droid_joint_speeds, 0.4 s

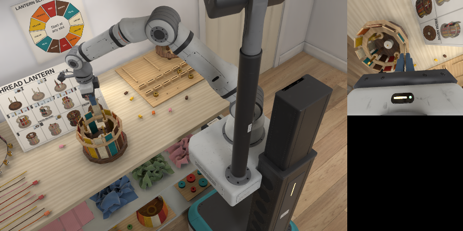R joints -43 38 81 0 61 -23, 511 422 197, 0 0 -100, 91 -41 0, 4. Torso joints 505. Base. Camera -519 619 1092, 61 -33 -72, -56 -83 -9

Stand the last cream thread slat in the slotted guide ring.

[0.00, 0.12, 0.09, 0.00, -0.22, 0.00, 1.00, 0.000, 0.000, 0.000, 0.000]
